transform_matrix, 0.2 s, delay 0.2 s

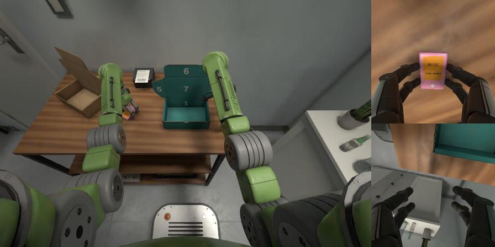R 538 -194 924, -10 -36 -93, 97 15 -17, 79, tips 18 -48 146, 18 47 146, -18 48 146, -18 -48 147. L 628 316 816, 0 0 -100, 52 86 0, 51, tips 18 33 146, 18 -34 146, -18 -34 146, -18 33 146. Base. Head 0 56. Camera 104 0 1476, 56 0 -83, 0 -100 0
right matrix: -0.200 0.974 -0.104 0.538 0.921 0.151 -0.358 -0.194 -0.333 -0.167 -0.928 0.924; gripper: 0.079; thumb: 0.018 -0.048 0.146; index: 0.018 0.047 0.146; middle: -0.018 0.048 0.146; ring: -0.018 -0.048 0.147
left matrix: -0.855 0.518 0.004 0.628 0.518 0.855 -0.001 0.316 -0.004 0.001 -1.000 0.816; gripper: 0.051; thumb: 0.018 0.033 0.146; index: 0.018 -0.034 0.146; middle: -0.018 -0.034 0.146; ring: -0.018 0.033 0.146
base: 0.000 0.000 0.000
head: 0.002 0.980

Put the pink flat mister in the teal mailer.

right matrix: -0.199 0.974 -0.103 0.538 0.921 0.151 -0.358 -0.193 -0.334 -0.166 -0.928 0.924; index: 0.018 0.048 0.146; ring: -0.018 -0.048 0.146
left matrix: -0.855 0.518 0.002 0.628 0.518 0.855 -0.002 0.316 -0.002 -0.001 -1.000 0.826; gripper: 0.035; thumb: 0.018 0.021 0.144; index: 0.018 -0.015 0.142; middle: -0.018 -0.016 0.142; ring: -0.018 0.016 0.142
head: 0.003 0.980
